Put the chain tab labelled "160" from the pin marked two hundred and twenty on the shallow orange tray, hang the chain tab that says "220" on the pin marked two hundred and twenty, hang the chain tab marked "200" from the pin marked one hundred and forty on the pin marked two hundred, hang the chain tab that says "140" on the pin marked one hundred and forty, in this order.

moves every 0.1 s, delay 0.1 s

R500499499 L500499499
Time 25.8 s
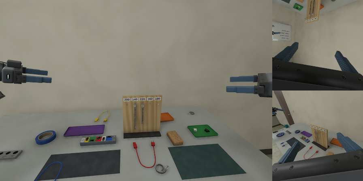C520 R596539368425519564563489577110e648649304 L412534377573526563437492577110e333618275

R500497499 L500497498
R500491498e499494501 L500492498e502495503
R500484498e498487500 L500484498e502487502
R500478498e498480500 L500477499e502480502
R500474498e500476502 L500473498e502477504
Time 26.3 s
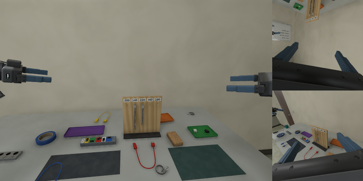C520 R596538367425519564563489577110e649649304 L413533377573526563437492577110e333617274

R500471498e502474503 L499472498e502477506
R500474499e501476502 L499475499e503479505
R500478499e499480501 L500478499e503481503
R500478499e498480501 L500478499e502480503
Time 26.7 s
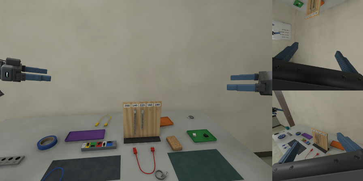C520 R596537367425519564563489577110e649647305 L412532377573526563437492577110e333617275

R500477498e498480501 L500477498e502480503
R500477498e498480500 L500478498e502481503
R499477498e499480500 L500478498e502481503
R499477499e499479501 L500477499e502480503
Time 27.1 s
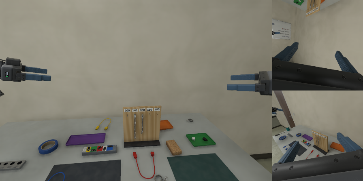C520 R596537367425519564563489577110e649648305 L413532377573526563437492577110e333617275

R500479499e498481500 L499478499e502481503
R500478499e498480501 L499478499e503481503
R500479498e497482500 L500480498e503482502
R500485498e495487498 L500485498e503486500
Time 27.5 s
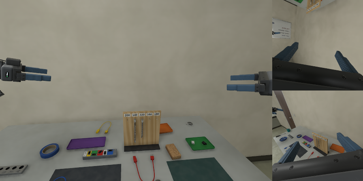C520 R596537367425519564563489577110e649648305 L412532377573526563437492577110e333617275

R500491498e496493498 L500491498e502492500
hold
hold
hold
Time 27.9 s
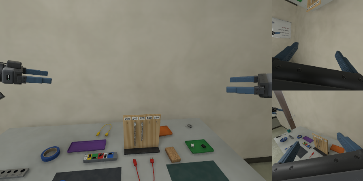C520 R596539367425519564563489577110e648649304 L413534377573526563437492577110e333618274

hold
hold
B504500500
B511500500
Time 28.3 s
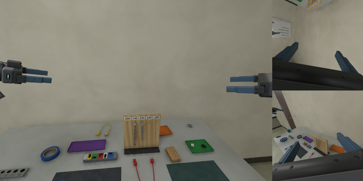C520 R596539367425519564563489577110e648649304 L413534377573526563437492577110e333618274

B519500500
B526500500
B531500500
B532500500
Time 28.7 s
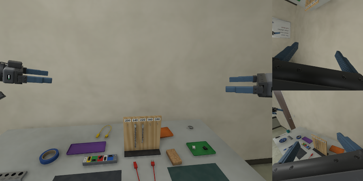C519 R596539368425519564563489577110e648649305 L412534378573526563437492577110e333618276

B528500500
B524500500
B516500500
B508500500
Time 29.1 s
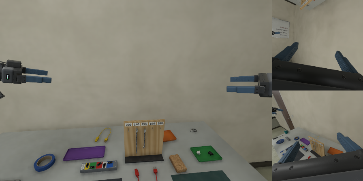C520 R596539367425519564563489577110e649649302 L413534376573526563437493577110e333617272

hold
hold
hold
hold
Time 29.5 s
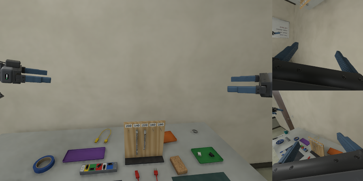C520 R596538367425519564563489577110e649649304 L413533376573526563437492577110e333617274

L500500501
R499499500 L500499499
R497498499499500500500
R493498500
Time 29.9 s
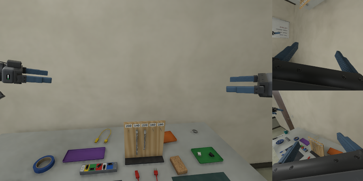C520 R596539367425519564563489577110e649649304 L413534376573526563437492577110e333618274

R489499503498500500500e497497507
R484500507496500500500e496495510
R480500509495500500500e497493511
R476501510495500499500e497491513
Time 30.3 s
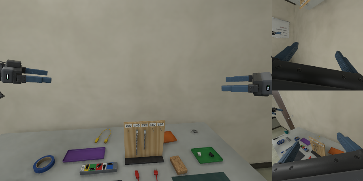C520 R592539370425522563563492577110e648648306 L413534376573526563437492577110e333618274

R473502511494500499500e497491514
R471502511493500499500e497489515
R467503512492501499500e496487517
R464504512492501499500e496487518
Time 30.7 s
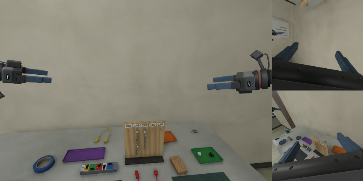C520 R581540375426528561563499578110e648643311 L413534376573526563437492577110e333618274

R462506513492502498500
R459508513491502498500
R458509512491503498500e495483519
R457511511491504497500e495482519
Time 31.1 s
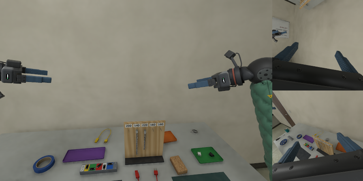C520 R565543381428538558565506576110e647636319 L413534376573526563437492577110e333617274

R457514510491504497500e495480519
R457516509491505497500e495480519
R459518509492506496500e496479518
R461520508493506496500e495478517
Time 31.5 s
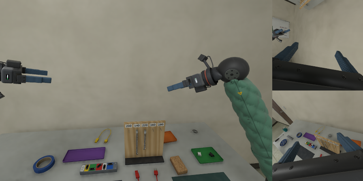C520 R546550386434549557570513570110e646627326 L413534376573526563437492577110e333618274

R462523507493507496500e496479516
R464526506493508495500e496476517
R468526505493509495500e496477516
R471528505494509495500e497476514
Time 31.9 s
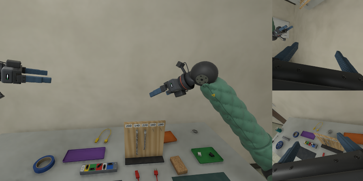C520 R530560389443559558578515561110e645617333 L413534376573526563437492577110e333617274

R475529504495509496500e497477512
R479531504496510496500e498477511
R483531504497510496500e498478510
R487530504498510495500e500478509
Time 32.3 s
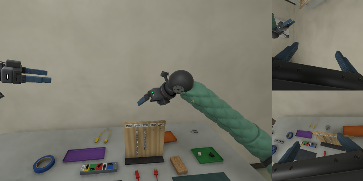C520 R519573392456567560586514548110e645606338 L413534376573526563437492577110e333617273

R491531503498510496500e498477508
R494530503499510496500e499480507
R498529503499509496500e499481506
R500527503500509497500e500482505
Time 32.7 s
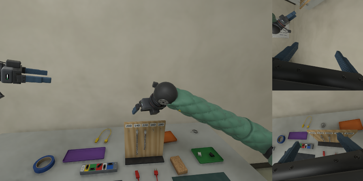C520 R514586394470571564593509535110e645597341 L413534376573526563437492577110e333617273

R503526502500508497500e500483504
R505524502500508497500e499485504
R506522502501507498500e501486502
R507520502501507498500e501488502
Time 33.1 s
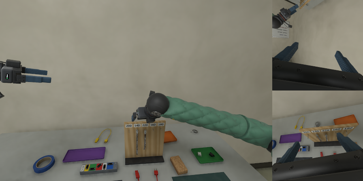C520 R514598395481572567597505523110e646588342 L413534376573526563437492577110e333617273

R508517501501506498500e500489502
R508515501501505498500e500490502
R507513501501505499500e500491502
R507511501501504499500e498494502
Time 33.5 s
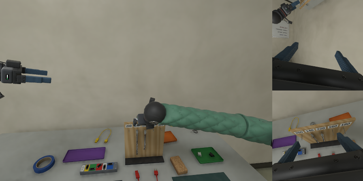C520 R517606397489571569599501514110e647583342 L413534376573526563437492577110e333618273

R506508500501503499500e497496502
R505505500e499497501
R503502499500501500500e497497502
R502501499500501500500e497501502
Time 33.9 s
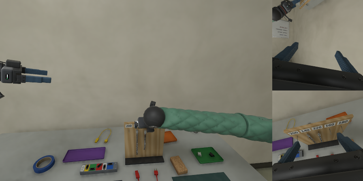C520 R519610397493570571600500509110e648580342 L413534376573526563437492577110e333617273

hold
hold
hold
hold
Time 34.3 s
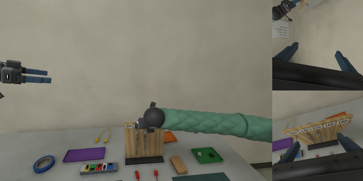C520 R519611397494570571600500508110e647580342 L413534376573526563437492577110e333618273

hold
hold
R502498498
R503498498
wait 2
R501499499500500500460
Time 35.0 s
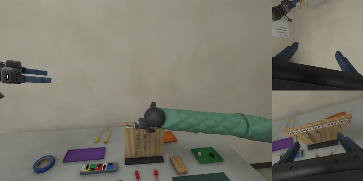C520 R520611397494570571600500508110e648580342 L413534376573526563437492577110e333618273

R501502501500500500460
R500506503500500500460
R500511506500500500460
R500515508500500500460
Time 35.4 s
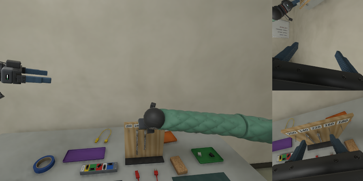C520 R520612398494570571600500508070e648581342 L413534376573526563437492577110e333618273

R500520511500500500460
R500524513500500500478
R500523512e496512502
R500521511e494509503
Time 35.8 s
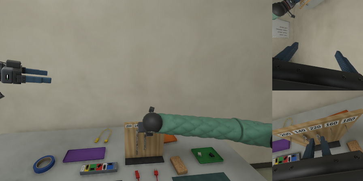C520 R519622403494571570600500508018e646585343 L413534376573526563437492577110e333618273

R500516509
R500513507
R501508504
R501504502
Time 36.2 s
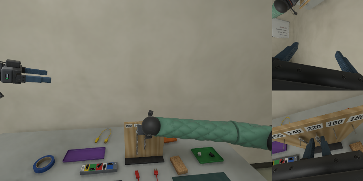C520 R518629407494571571600500508018e645588343 L413534376573526563437492577110e333617273

hold
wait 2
R501499499500500500481
hold
hold
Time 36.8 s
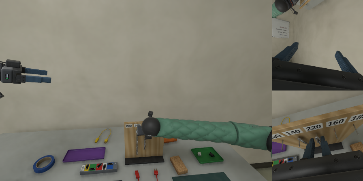C520 R518630408494571571600500508018e645588343 L413534376573526563437492577110e333617273

hold
hold
hold
hold
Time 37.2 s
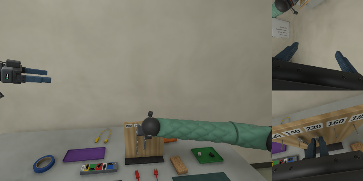C520 R518630408494571571600500508011e645588343 L413534376573526563437492577110e333617273

hold
hold
hold
hold
R502498493
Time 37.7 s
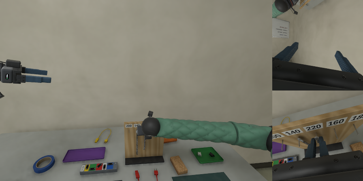C520 R518630408494571571600500508011e645588343 L413534376573526563437492577110e333617273

R502497487
R503498483
R504499480
R510499476500499500500e511500492
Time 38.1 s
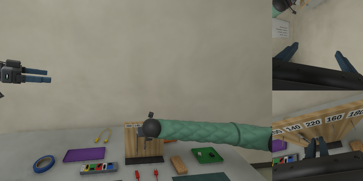C520 R519630404494571571600500508011e646589342 L413534376573526563437492577110e333617273

R519499475500498500500e519497485
R533499484500496501500e532494473
R545499494500495501500e541492463
R554499501500494500500e547488455
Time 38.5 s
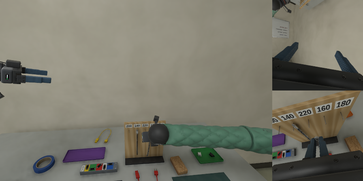C520 R526630395492570571599500511011e655587335 L413534376573526563437492577110e333618273

R558499503501493500500e545487450
R558499505501493500500e543487448
R557499507500493500500e537486450
R555500514500493500500
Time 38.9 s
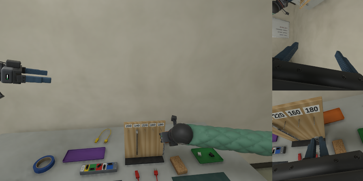C520 R548630397485570570598500521011e674582314 L413534376573526563437492577110e333618274

R550501522501492501500
R543503532501492501500
R536503541501492500500
R524504548501492500500
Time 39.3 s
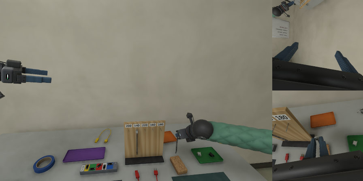C520 R570631407477569568595500531011e685577297 L413534376573526563437492577110e333618274

R517504553501492500500e488501522
R510504555500493500500e483502531
R506504556501493500500e479503536
R503505555501493500500
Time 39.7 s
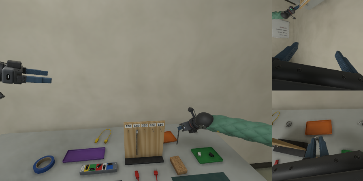C520 R578634428469569565591500542011e682577302 L413534376573526563437492577110e332618274

R503504555501494500500
R501506554501494500500
R499511551501494500500e468509542
R492520541501495500500
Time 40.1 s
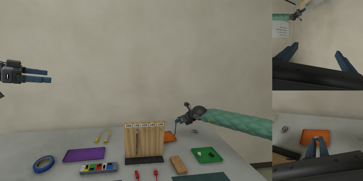C520 R579637452463569563586500551011e673579315 L413534376573526563437492577110e333617273

R486529527501497500500
R480538512500498500500
R477541500
R475542494e480518517
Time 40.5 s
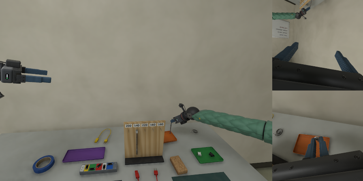C520 R575648465459568561583501556011e664584325 L413534376573526563437492577110e333617273

R475541493
R476540493
R476540492
R475535493
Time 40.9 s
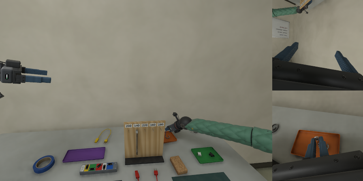C520 R565667463459568560583501556011e658592330 L413534376573526563437492577110e333617273

R474529493
R477520493
R482510494e485510510
R488504495e488505509
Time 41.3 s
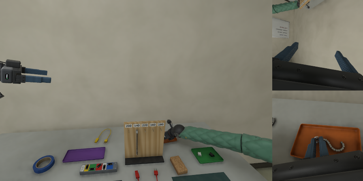C520 R555680461459568560583501556011e653600333 L413534376573526563437492577110e333617273

R493501497
R497500498
hold
hold
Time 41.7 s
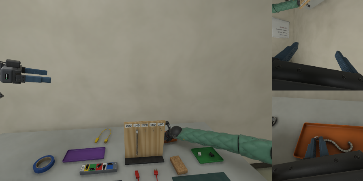C520 R552681460459568561583500556011e651601334 L413534376573526563437492577110e333617273

hold
R500499498500500500511
hold
hold
hold
